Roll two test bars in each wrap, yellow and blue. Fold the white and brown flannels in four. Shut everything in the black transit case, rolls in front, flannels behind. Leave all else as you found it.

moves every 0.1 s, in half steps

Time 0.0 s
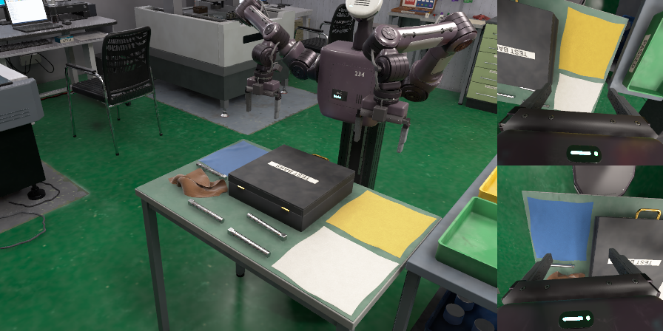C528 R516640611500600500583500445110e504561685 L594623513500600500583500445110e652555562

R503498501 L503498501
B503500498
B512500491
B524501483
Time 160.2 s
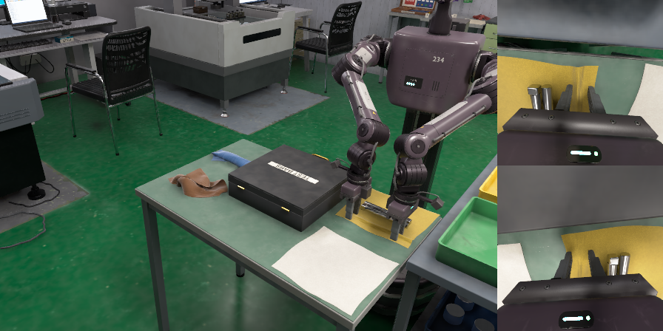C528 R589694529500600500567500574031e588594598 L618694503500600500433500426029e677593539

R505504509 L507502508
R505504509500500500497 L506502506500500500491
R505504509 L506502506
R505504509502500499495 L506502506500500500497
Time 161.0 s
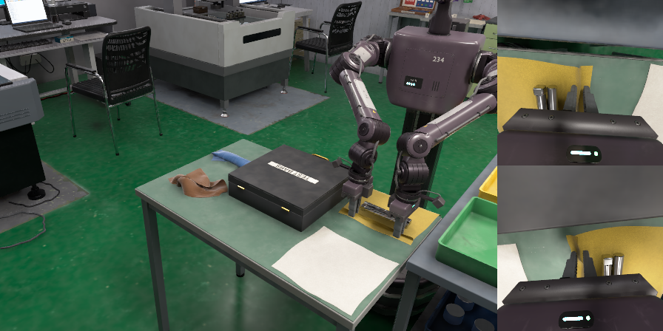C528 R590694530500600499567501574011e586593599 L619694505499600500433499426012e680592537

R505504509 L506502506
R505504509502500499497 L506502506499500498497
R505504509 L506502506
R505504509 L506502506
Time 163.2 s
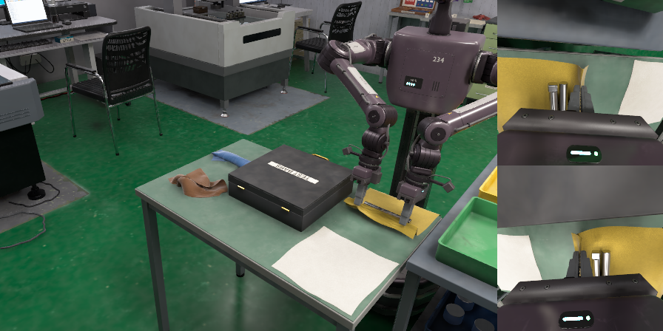C528 R594686535483597480565526572002e576584607 L623686509482596480435474428002e701584530

R509488514485500513500 L511488513487500513500
R508492512487500513500 L510492511487500513500
R510494511487500513500 L510494511485500513500
R511494513485500513500 L510494511485500513500
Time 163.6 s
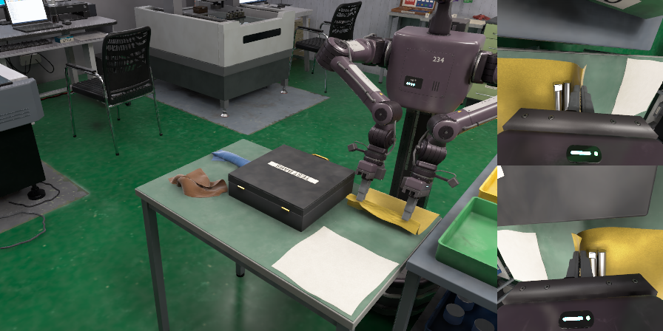C528 R596684537474592470561539569002e575582608 L625684511473592471439460432002e709583528

R511494515485500513500 L511494513487500511500
R509496514487500513500 L511496513487500511500
R508496512487500513500 L513498513487500511500
R509498514487502513500 L511500513487500513500
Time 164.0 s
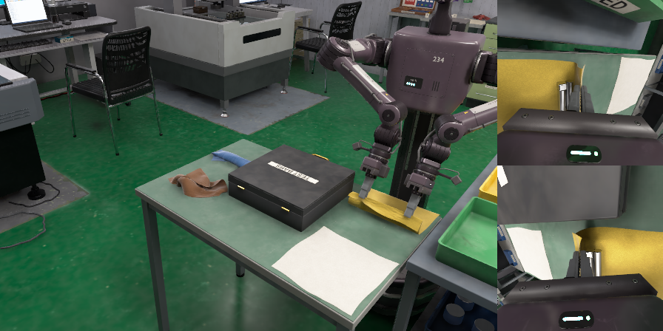C528 R598683539466586461557552564002e576582607 L627683514465586462443448436002e714584528

R509500514487502513500 L510500511487500513500
R511502513487500511500 L510502511487500511500
R509504514489500510500e518504486 L511502513487500511500e518518498
R509506514489500510500 L510504511489500510500e525524500
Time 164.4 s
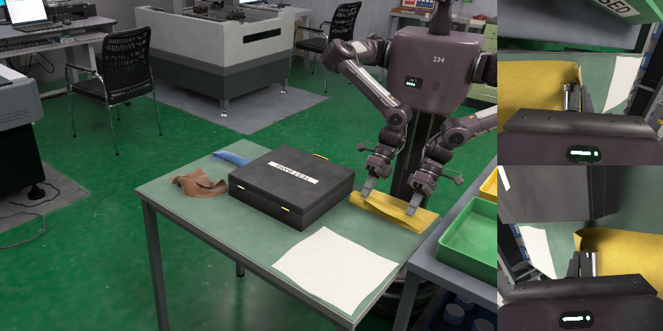C528 R600684542459578454553562558002e579583605 L629684516458578454448437442002e719586528

R510504511490500509500 L510506511490500509500e523526499
R508506512492500509500 L507506510492500507500e516524499
R506508513494500506500 L507506510493500504500e515524501
R506506511493500504500 L507506508493500504500e513520502
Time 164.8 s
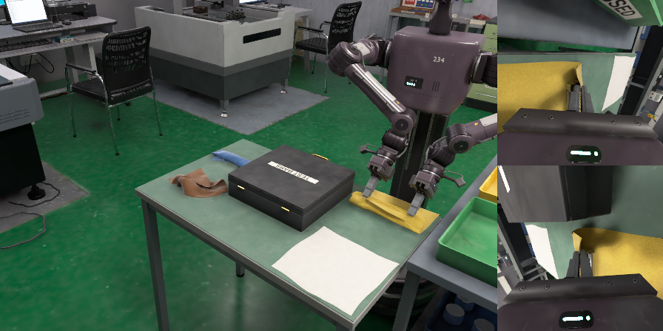C528 R602686544454573449548569554002e583585602 L631686518454573449451431446002e724591528

R504502507495500504500 L504504507495500504500e509516503
L504502505
R501500504
hold
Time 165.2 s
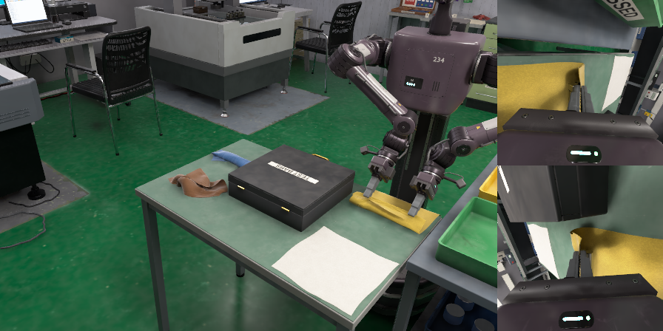C528 R603686544453571447547571553002e584587601 L632686519453571448452429448002e726593528

hold
hold
hold
L499498503
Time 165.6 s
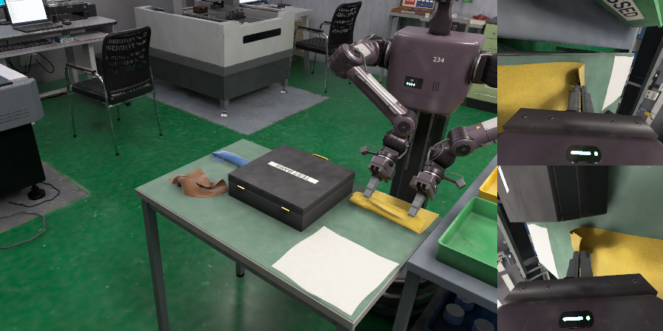C528 R603686544453571447547571553002e584587601 L632686519453571448452429448002e726593528

L497498503
hold
L499498503
hold
hold
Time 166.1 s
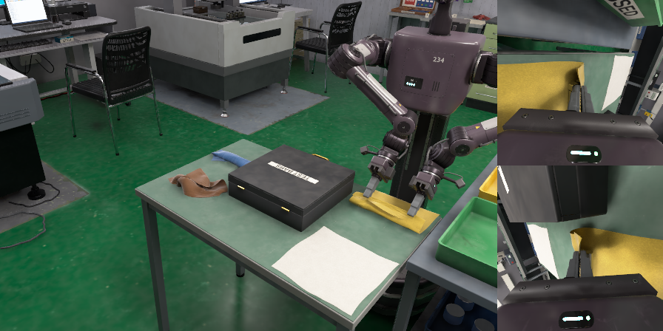C528 R603686544453571447547571553002e584587601 L632686519453571448452429448002e725593528

R499496503500500500516 L501494502500500500516
R499494503 L501492502
R499492503 L499492503
hold
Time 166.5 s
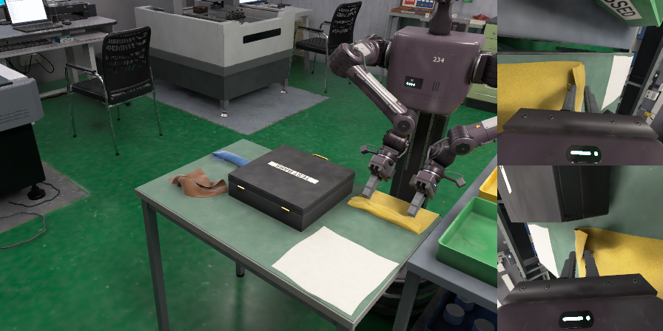C528 R603685544453571447547571553018e584586601 L632685519453571448452430447018e726593528

R501496504 L499496503
hold
R501496502 L501496502
R501496502 L501494502
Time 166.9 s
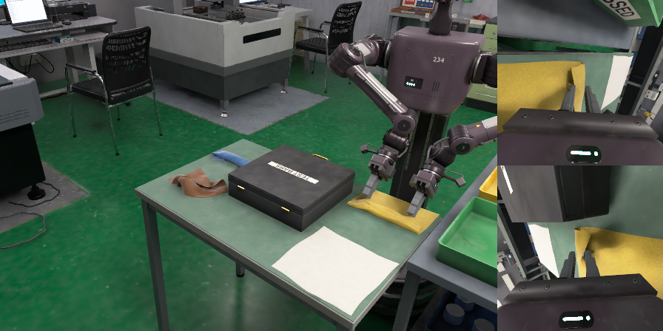C528 R603685544453571447547571553018e584586601 L632685519453571448452430447018e726593528

R504496507 L502494506
R508494512500500500503 L508494512500500500503
R514494518 L514494518
R520494523501500497506 L520494523501500497506
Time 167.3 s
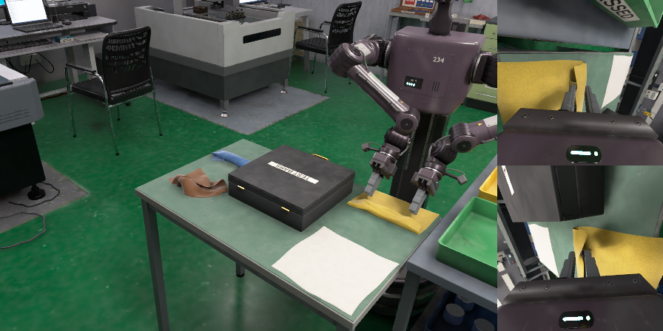C528 R605684547453571447547570553018e584586601 L634684521453571448452430447024e728593528

R524494530 L524494528
R526492534502502499504e518488492 L525492532501500497503
R527494533504500499500e533474485 L527494533503500497500
R527494533503500497500e534468487 L527494531
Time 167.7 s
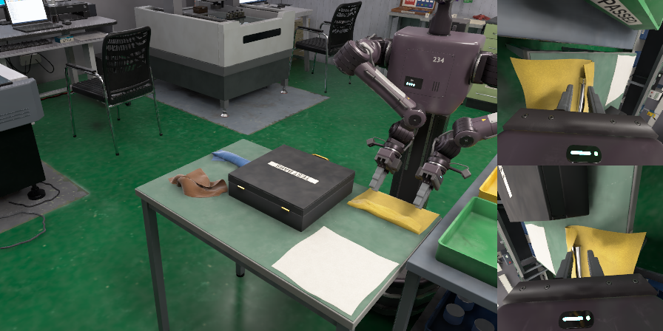C528 R611683554455573449548568555027e588583599 L640683528454573449451432446027e732593529

R525494532e537474486 L526494529502498499500
R521494527502500499503e534476489 L521496527501500497503
R514496518502500499500e523486493 L515498520501500497500
R509498514e508496498 L508498512
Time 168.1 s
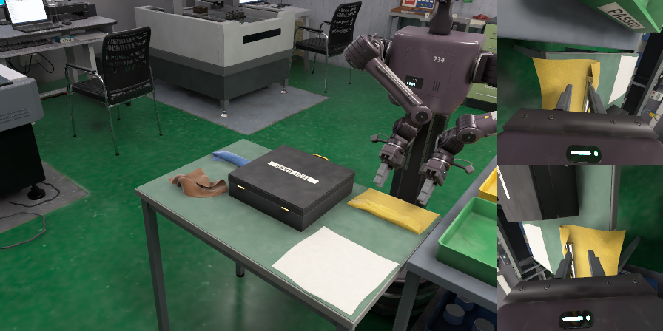C528 R615682558455574450549567555030e595578596 L644682532455574450451433445030e734592529

R504498507e502500499 L502498508
R501500504 L501498504
hold
hold
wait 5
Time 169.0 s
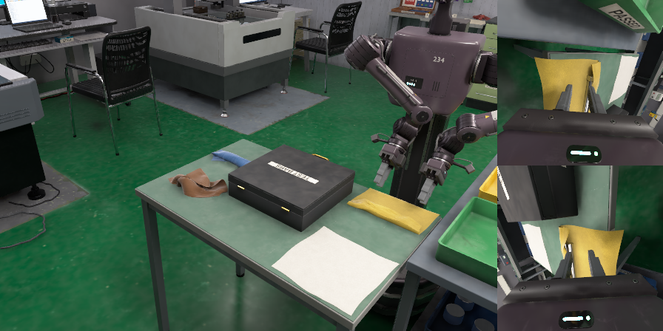C528 R616682559455574450549567555030e596578596 L644682533455574450450433445030e735593529

R507500510e510496497 L508500512
R514500518500500500503e521494493 L515500520500500500504
R521502525e525498492 L519502525
R521504527500500500506 L521504525500500500506e525518507
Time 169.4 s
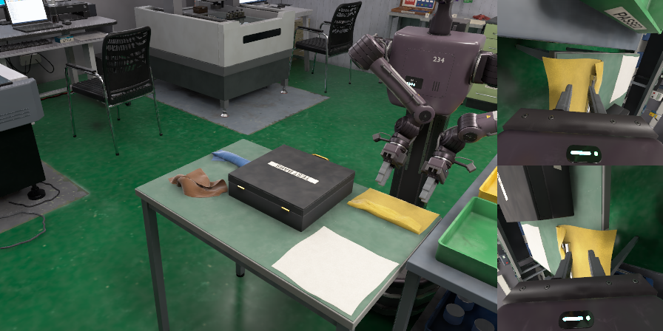C528 R618683562455574450549567555030e600578595 L647682536455574450451433445030e737593530

R521506525 L521508525
R520508523 L520508523500500500508
R515510520 L515510520
R509512516500500500504 L509510516e509510503
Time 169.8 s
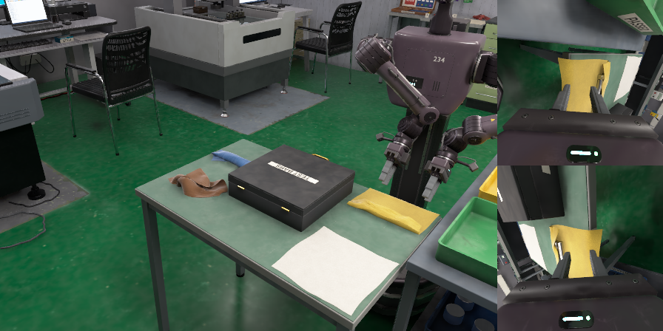C528 R622684566455574450549567555036e604580593 L651684540455574450450433445038e741595531

R506516511 L506514511e508514504
R504520507 L504520507500500500504e504512501
R504522505 L503522503e500510500
R501522504 L501522504e497512499
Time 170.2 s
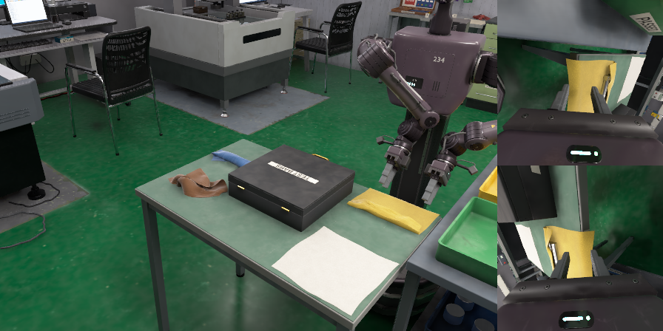C528 R624689568455574450549567556040e607584592 L652689542455574450450433445042e742598532

R499518503 L499518503e493508498
R496516499500500500503 L497516499e494510500
R494516494 L492514496e497512499
R491514492 L489514493e498516501
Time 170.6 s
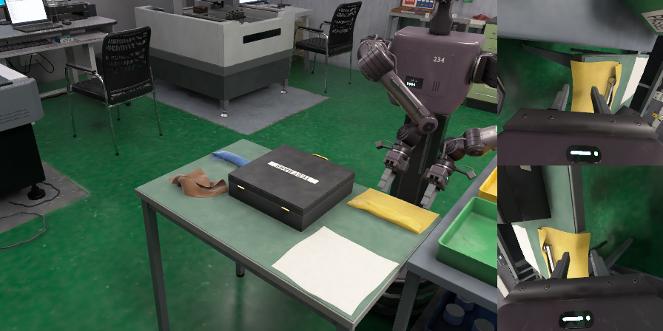C528 R623693567455574450549567556043e607587591 L652693541455574450450433445042e740601531

R489512491 L489512491e499518503
R489510493 L491510492e503514501
R492506494 L494506494e505512503
R495504497 L495502497e505510503
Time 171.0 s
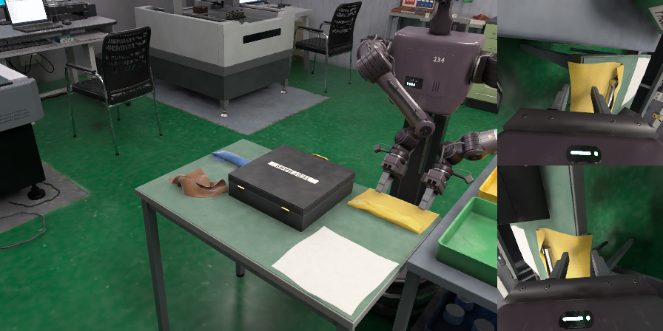C528 R621696565455574450549567556043e606587592 L650695539455574450451433445042e740604532

R497500499 Le503508503
hold
L501500502
hold
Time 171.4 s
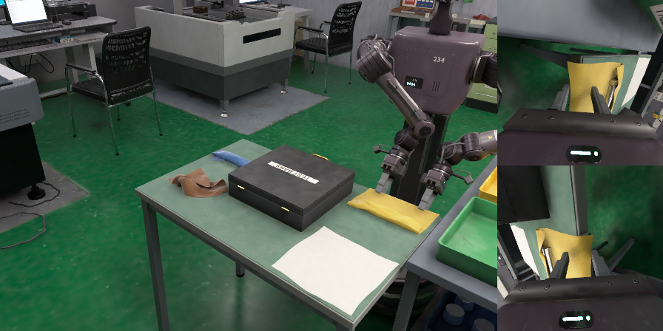C528 R621696564455574450549567556043e606587592 L649696538455574450451433445042e741605532

hold
R499496503 L498496501
R498494501 L498492501
R498492501 L498490501
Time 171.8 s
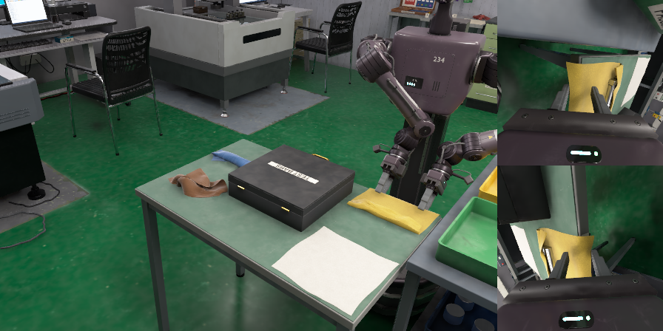C528 R620695564455574450549567556043e605587592 L649695538455574450450433445042e741605532

R498490501499500498497 L498490501
R498488501 L498490501
R498488501 L498490501500500500496
R499490503 L501490502
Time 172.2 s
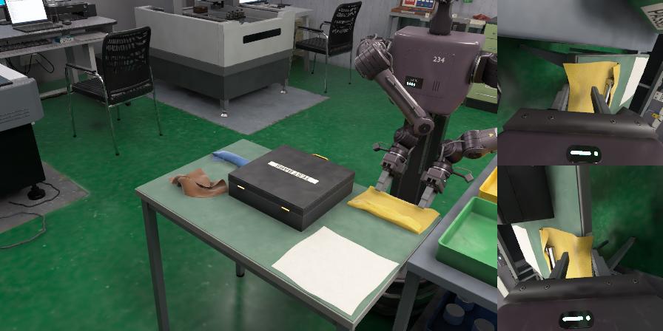C528 R620693563456575450550567555040e604585592 L649693538455574450450433445042e742605533

R499490503500500500493 L501490502500500500492
R499492503 L499490503
R499492503498500501495 L499492503500500500487
R501494502 L501494502
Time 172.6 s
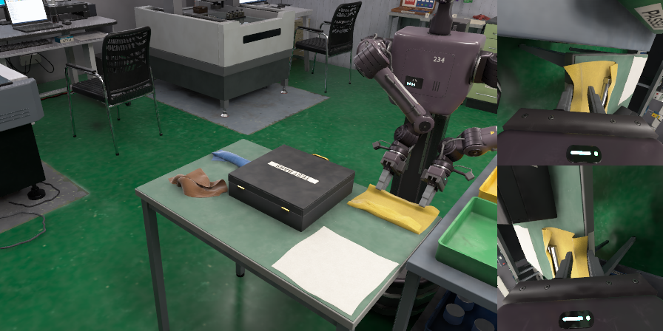C528 R620691564456574450550567555028e603584593 L649691538455574451451433444028e743604533

R501496502500500500494 L501496502500500500494
hold
R501500504500500500492 L501500504497500499492
R502502506 L504502505
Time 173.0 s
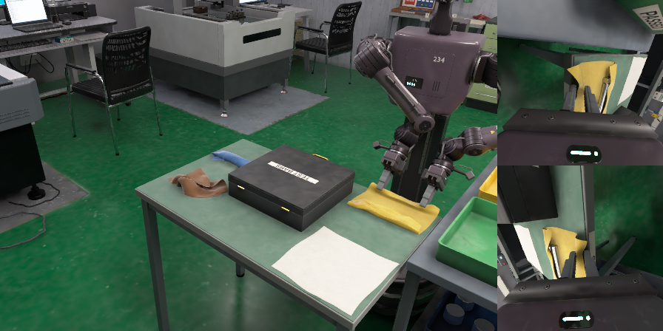C528 R620691564456574450550567555014e604584593 L649691538455574450450433445014e743604533

R502502508500500500494 L504502507500500500495
R504502507 L504502507
R504504507500500500496 L504504507500500500492
R504504507 L502504506
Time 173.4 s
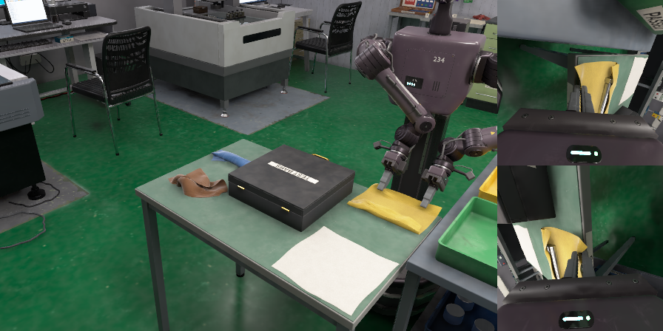C528 R621692565456574450550567555008e604585592 L650692539455574450450433445002e744604533

R504504507 L502504506
L502502506
R501502504500500500497 L502500506
hold
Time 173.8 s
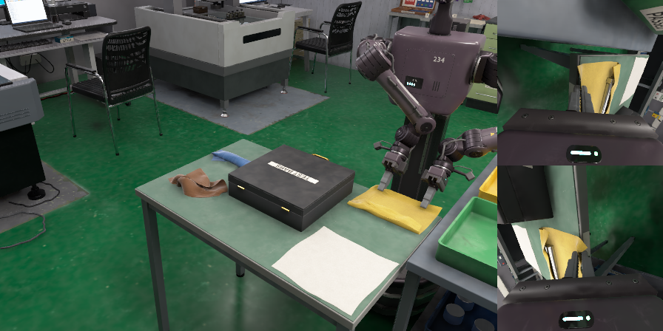C528 R621693565456575450550567556007e605586592 L650693539455574450450433445002e743604533

hold
L501500502
R499498503500500500497
hold
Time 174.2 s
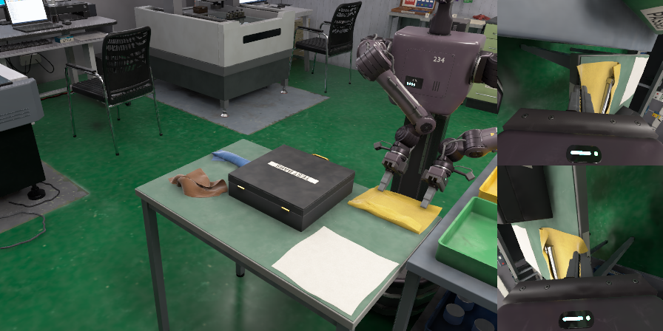C528 R621693565456575450550567556002e605586592 L650693540455574450450433445002e743604533

hold
hold
R501498504498500501497
hold
hold
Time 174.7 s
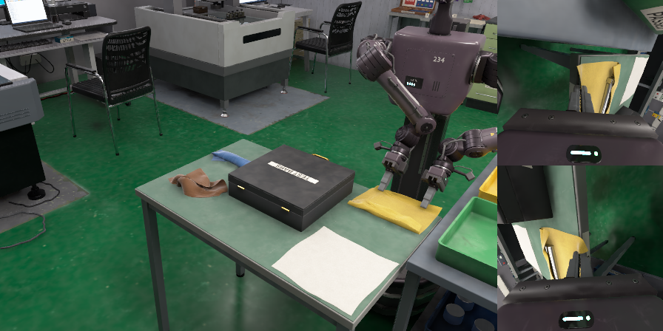C528 R622693565455574450549567555002e606586592 L650693539455574450450433445002e743604533

hold
R499500503 Le508508504
Le521522512
Le530534520
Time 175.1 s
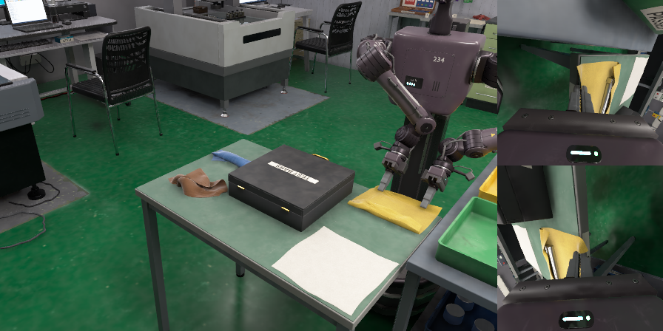C528 R621693565455574450549567555002e606586592 L650693540455574450450433445002e745606534

Le528536522
Le526532521
Le526532523
Le524532524
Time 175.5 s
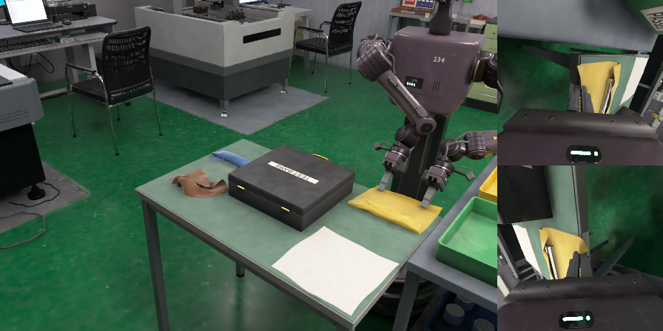C528 R622693565455574450549567555002e606586592 L650693539455574450450433445002e752614539

Le520530523
Le520528523
Le519528525
Le517530526
